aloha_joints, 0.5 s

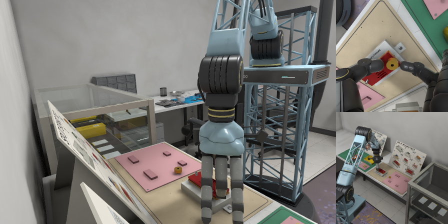R joints -13 55 5 87 -7 38 -14, 781 214 44, 1 0 -100, 81 58 1, 33, tips 0 -29 157, 30 114 166, 0 27 159, -30 115 165. Torso joints 567. Camera 1173 480 357, -64 -73 -24, -74 67 -6
[-0.233, 0.953, 0.085, 1.527, -0.122, 0.656, -0.245, 0.22, 0.000, -0.029, 0.157, 0.030, 0.114, 0.166, 0.000, 0.027, 0.159, -0.030, 0.115, 0.165, 0.567]

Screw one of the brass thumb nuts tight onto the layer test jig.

[-0.072, 0.984, 0.327, 1.520, -0.423, 0.702, -1.047, 0.21, 0.000, -0.029, 0.158, 0.030, 0.124, 0.157, 0.000, 0.027, 0.160, -0.030, 0.124, 0.158, 0.567]
